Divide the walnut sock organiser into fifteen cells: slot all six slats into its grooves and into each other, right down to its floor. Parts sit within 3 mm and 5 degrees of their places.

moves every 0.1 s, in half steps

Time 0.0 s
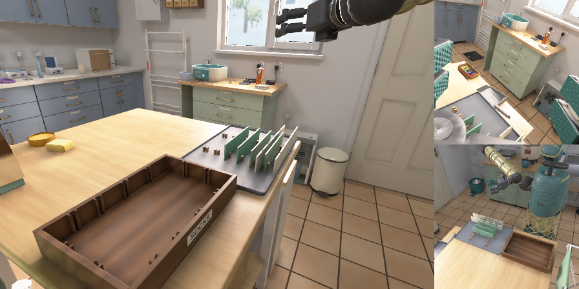C524 R556492419476518595597502524112e672456421

R500500498500500500460
R502512508498502499460
R506528523494506499460
R509546537485512497469
R511560547474522494500
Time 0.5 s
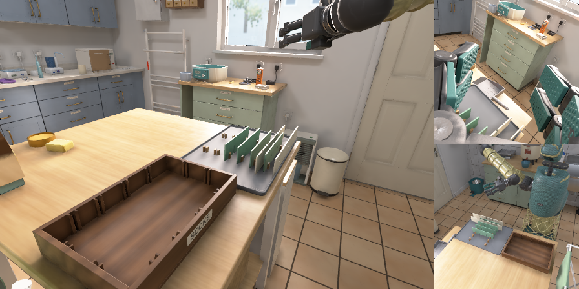C524 R558499425483527595599502517072e672459424

R514566550466530496500
R515570552462532497500
R515572554461532499500
R516572556461532501500e494522516
R515570554462532503500e500514510
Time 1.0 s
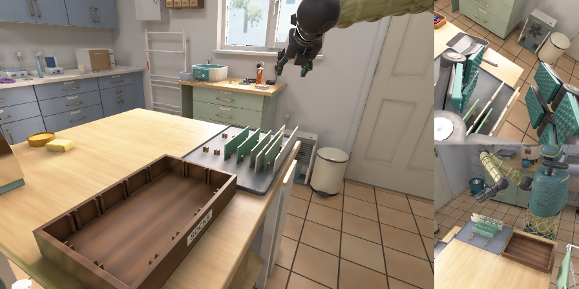C524 R562519440511559580599501486060e669466430

R514568550463532507500e503528520
R514568550463532509500
R513570554464530511500
R512564549468528512500
R512554540474524510500
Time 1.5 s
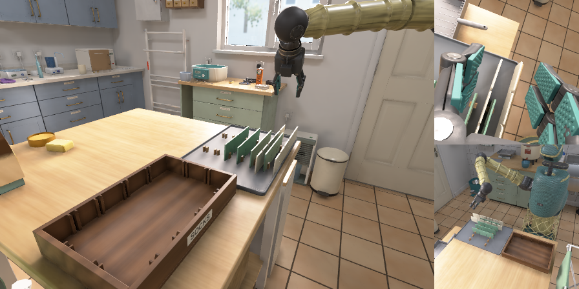C524 R566538454524583551590500457060e670477437

R508542533482516509500
R507534527491508506500
R504522516
hold
hold
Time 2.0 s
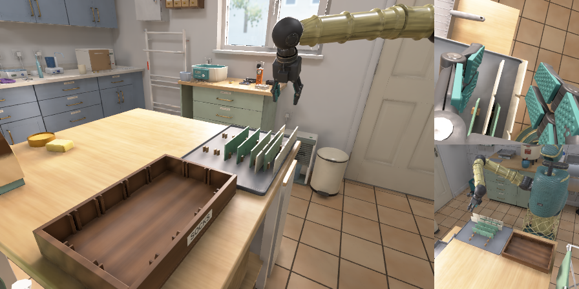C524 R567544459524586544588500452060e673483440

R500498498500500500500
R500500500500500500464
R500512500
R500532498
R500556498
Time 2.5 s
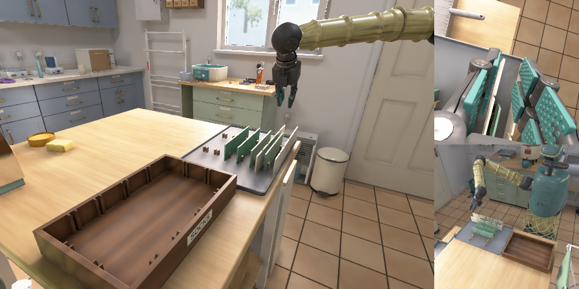C524 R567549459524586544588500452024e673484441

R500576498
R499582496e492532516
R499580496
R501572498
R500560498
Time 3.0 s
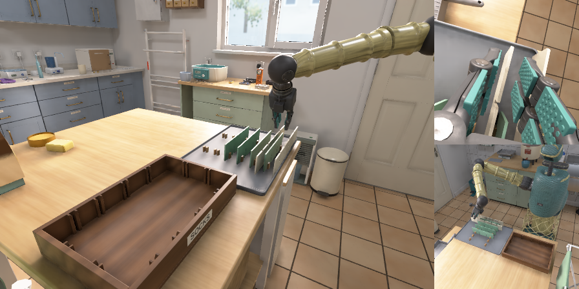C524 R567571459524586544588500452024e670491444

R500544498
R500528498
R500516498
R500508498
hold
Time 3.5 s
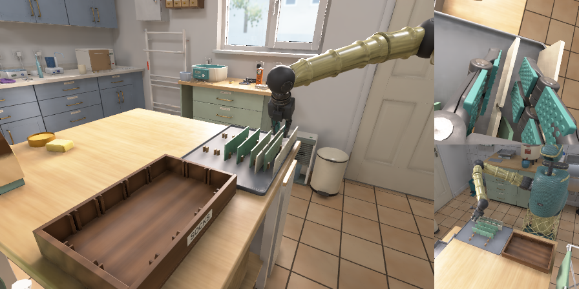C524 R567577459524586544588500452024e668493445

hold
R500498500500500500476
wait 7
R500498498
hold
hold
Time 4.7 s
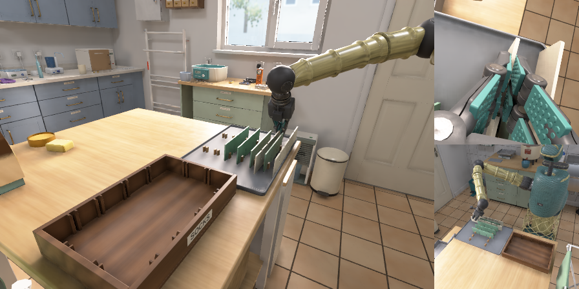C524 R567577459524586544588500452003e668493445

R500474498
R500446498
R499418496
R494402491
R471414464e477460483
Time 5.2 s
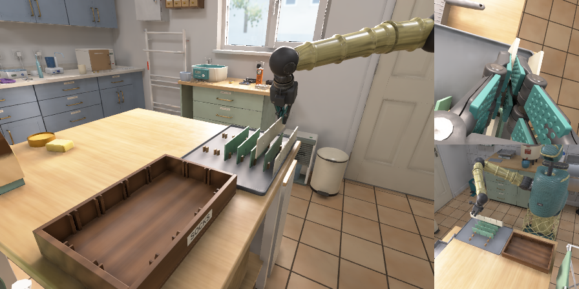C524 R566561458523587544588500453003e671488443

R445440433e440454484
R428466415e415450481
R422482408e406452478
R424494407500498500500e401460475
R422498408e401466473
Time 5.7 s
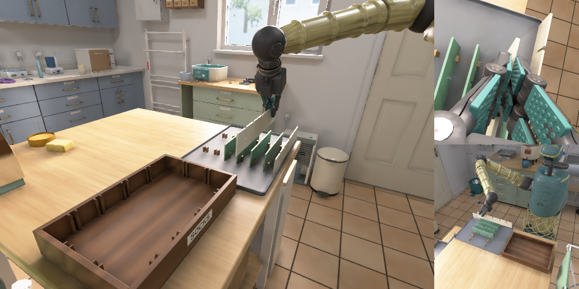C524 R548551436524586545588500453003e649475437

R422500406500500500500e398470469
R422500406e399474467
R422500408500500502500e400476462
R422500408e401480458
R422502408e400484454
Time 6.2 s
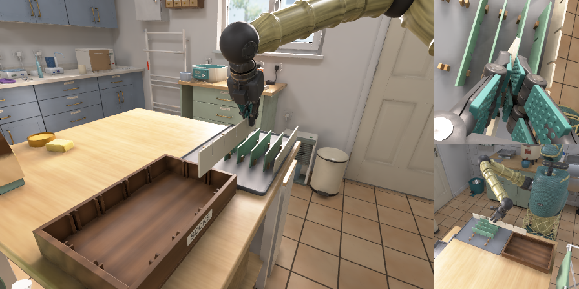C524 R527551411524585546588500453003e621467426

R422502406500498500500e401488450
R422502408e402492446
R422500408e406494443
R424504409500500502500e408498442
R427508411e413500437
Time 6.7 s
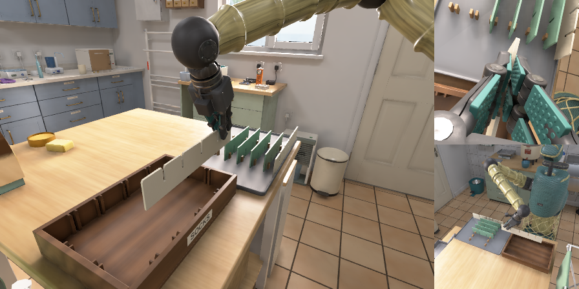C524 R506551385524585547588500453003e594465411

R436512423e426486425
R448516437e439482428
R465520457
R480524476
R492518492
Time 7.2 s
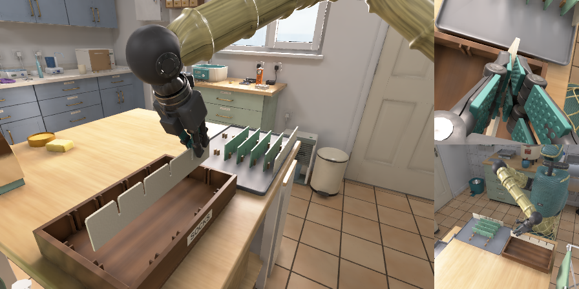C524 R494556370524585547588501453003e579464396

R498506499500500500500
hold
hold
hold
hold
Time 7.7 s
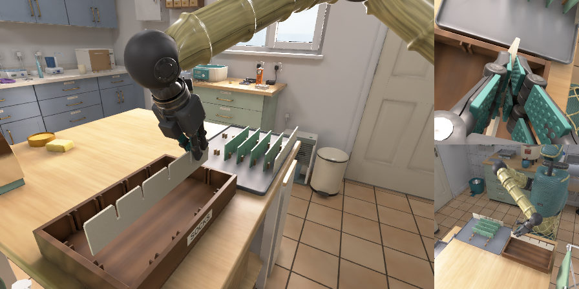C524 R494557370524585547588501453003e578464396

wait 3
R500502500
R502506501
R502510501
R502510501
R502510500500498500500
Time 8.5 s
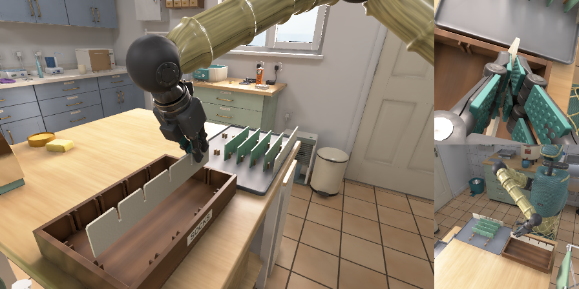C524 R494559371524585547588501453003e578465396

R500510500
R500512500
R500512500
R500510498
R499508496
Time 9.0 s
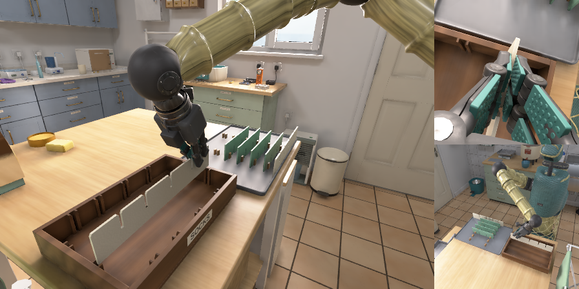C524 R494562371524585547589501454003e577466397

R499510496
R500510498499500502500
R500510500
R500510502498500500500
R500512500498500500500
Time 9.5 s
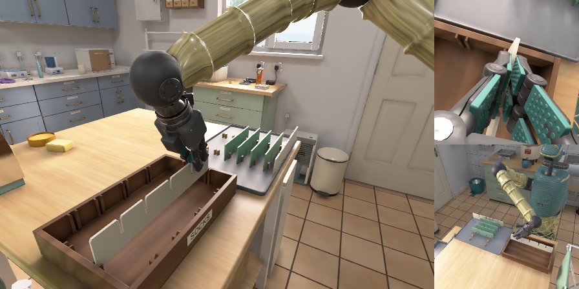C524 R494565370523585547589501454003e577467397

R500510500
R502510500
R502510500498500500500
R500510500
R500510500
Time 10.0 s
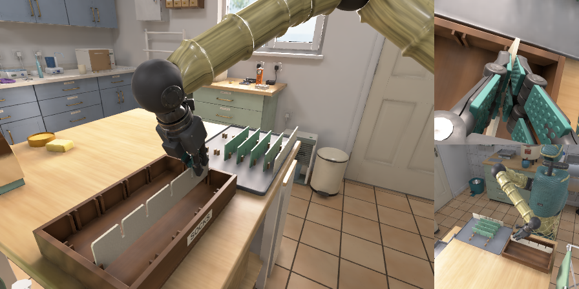C524 R494568371523586546589501454003e576468398

R500510500
R500510500
R500510500
R500512500
R500512500
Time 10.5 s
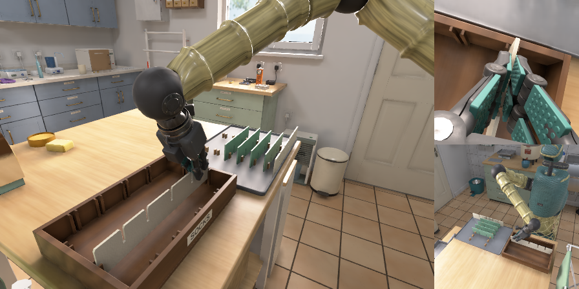C524 R494571371523586546589501454003e575470398

R500510500
R500510500499500502500
R500512500
R500512500e498512507
R500510498
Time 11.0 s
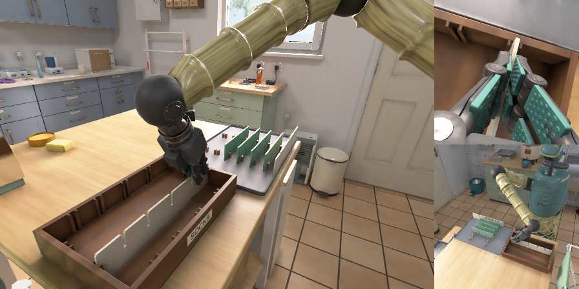C524 R494575371522586545589501454003e575472399

R500510500
R502510500
R502510500
hold
R500500500500500500500
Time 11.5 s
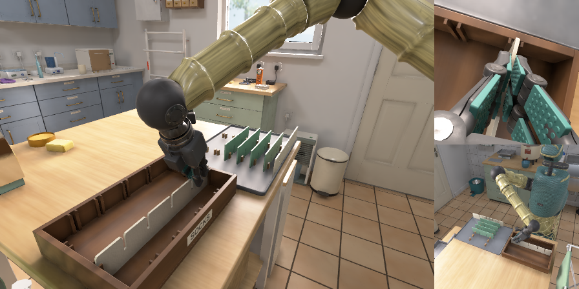C524 R494576371522587545589502454003e574472400

hold
hold
hold
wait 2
R500500500500500498518
hold
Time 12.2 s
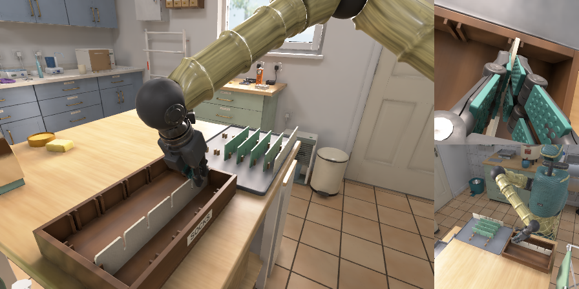C524 R494576371522587545589501454011e574472400

hold
hold
R500496498
R500474498
R502446501
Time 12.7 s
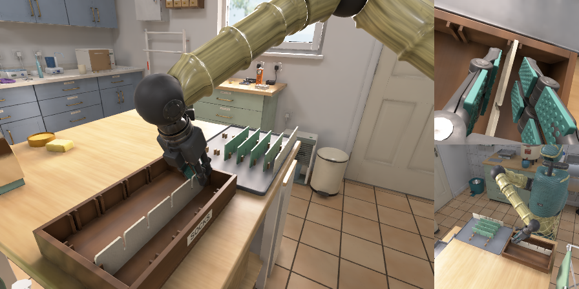C524 R494572371522586545589501454024e575471399

R513418509
R526408522
R553424547e577464537
R577450570498500500500e597478559
R591474585e606486565
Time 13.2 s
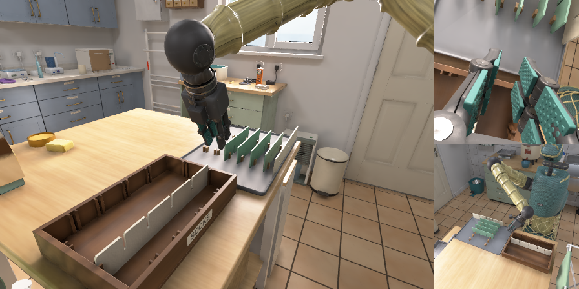C524 R507553383521587544589502454024e593461406

R593488586498502499500e606494565
R592494583498502499500e608502562
R593498585498500499500e611508559
R595500586e612514555
R595502586498500500500e616520552
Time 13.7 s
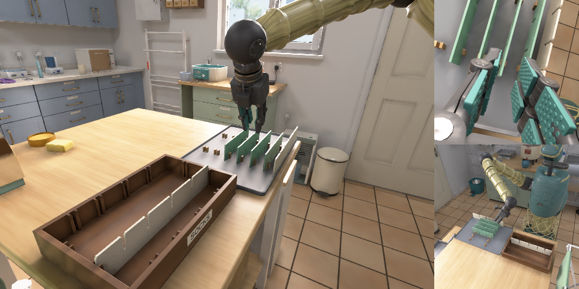C524 R533552407521588542589501454024e623462423

R593502585e617526548
R593502585e618532543
R593502585498500499500
R590500583
R582500575
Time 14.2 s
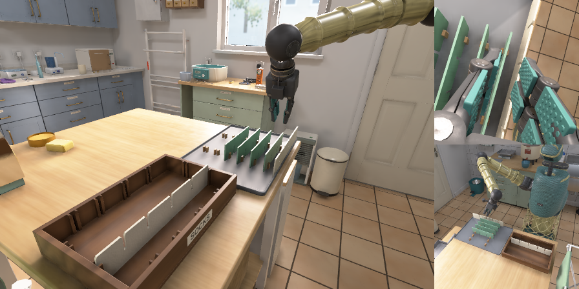C524 R558552430520589540589500454024e656472435

R568502562500502498500
R550502545
R535500533e544526510
R518500516
hold
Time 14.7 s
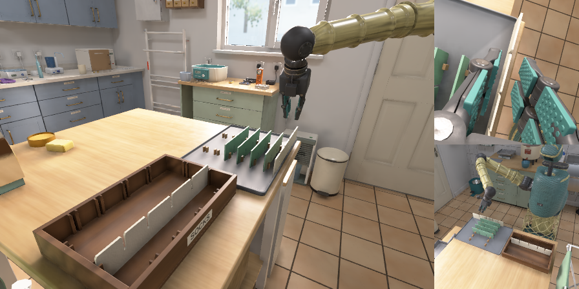C524 R568552439521589540589500454024e672479438

hold
hold
R503522497500500500493
R507546496
R507568496
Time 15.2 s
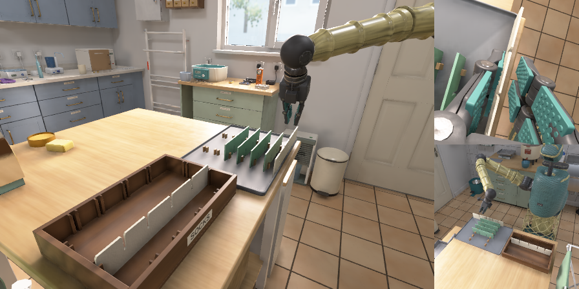C524 R569559439521589540589500454017e672481439

R505578495
R503572495
R501560496
R500542498e490520511
R500528500
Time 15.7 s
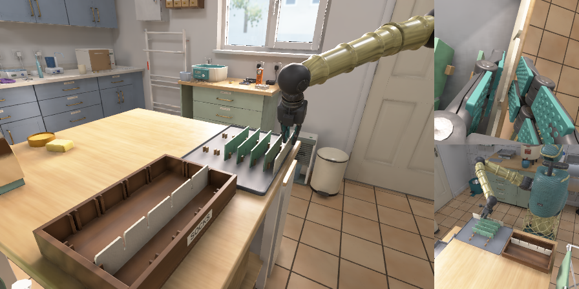C524 R569576438521589540589500454017e668486442

R500514500
R500506498
hold
R500500498
R500500500500500500483
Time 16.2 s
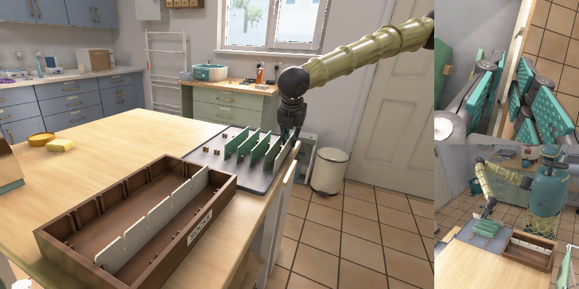C524 R569577438521589540589500454017e668487443

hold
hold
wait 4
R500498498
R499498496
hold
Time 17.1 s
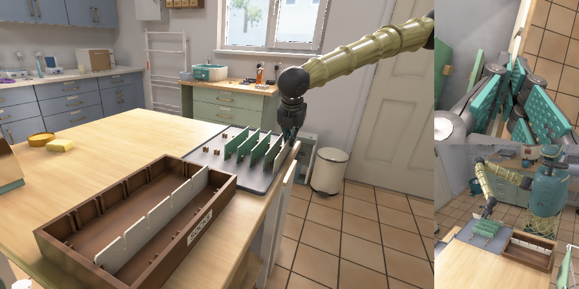C524 R569577438521589540589500454004e668487442

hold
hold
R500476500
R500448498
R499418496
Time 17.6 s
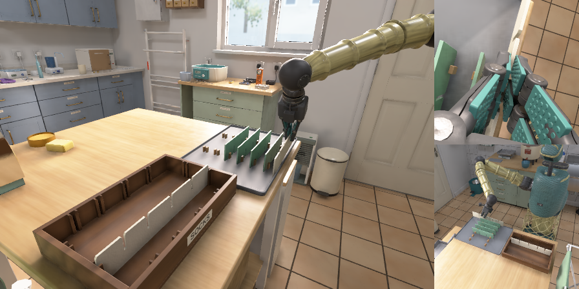C524 R569570438521589540589500454005e669485441

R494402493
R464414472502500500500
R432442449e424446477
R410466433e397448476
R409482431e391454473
